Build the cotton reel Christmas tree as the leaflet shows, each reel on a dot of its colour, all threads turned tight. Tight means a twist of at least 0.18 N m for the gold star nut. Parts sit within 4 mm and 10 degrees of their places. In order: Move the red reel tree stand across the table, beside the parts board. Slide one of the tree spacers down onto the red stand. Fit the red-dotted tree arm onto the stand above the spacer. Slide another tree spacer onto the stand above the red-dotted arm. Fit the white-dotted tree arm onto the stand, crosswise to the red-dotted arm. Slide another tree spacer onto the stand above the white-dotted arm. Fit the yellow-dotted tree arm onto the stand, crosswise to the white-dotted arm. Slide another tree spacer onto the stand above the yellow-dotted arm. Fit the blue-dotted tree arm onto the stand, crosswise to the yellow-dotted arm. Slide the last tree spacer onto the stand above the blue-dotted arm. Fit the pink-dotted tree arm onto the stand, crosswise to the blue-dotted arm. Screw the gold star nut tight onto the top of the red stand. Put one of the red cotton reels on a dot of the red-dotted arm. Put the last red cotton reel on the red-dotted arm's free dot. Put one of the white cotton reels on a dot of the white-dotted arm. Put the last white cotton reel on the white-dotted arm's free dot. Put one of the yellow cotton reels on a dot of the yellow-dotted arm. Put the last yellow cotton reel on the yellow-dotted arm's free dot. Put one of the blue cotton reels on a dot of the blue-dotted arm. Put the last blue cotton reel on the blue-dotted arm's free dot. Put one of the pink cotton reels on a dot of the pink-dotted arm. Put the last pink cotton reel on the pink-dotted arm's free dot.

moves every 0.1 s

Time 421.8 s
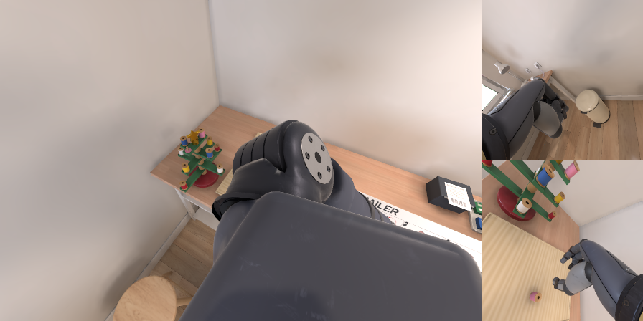C551 R519648376521596520432500573021t515521624i515572625m506543574r490541566l479539559e571606285 L397665159475597496596526512000t521456580i518452625m506457574r490460566l478461560e446569107 E429552

R533549491504508494500
R530549491504508495500
R528548492504507495500e491504481
R521540494503505496500e500498493
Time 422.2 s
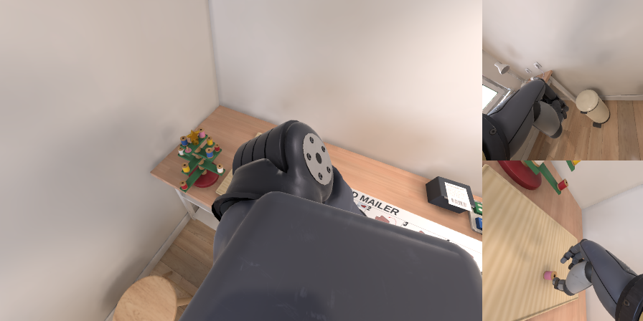C551 R535672372533592523442501581021t515521624i515572625m506543574r490541566l479539559e566609272 L397666159475597496596525512000t521456580i518452625m506457574r490460566l478461560e446569107 E429552

R514528496502504497500e502498499
R506516498e500499501
hold
hold
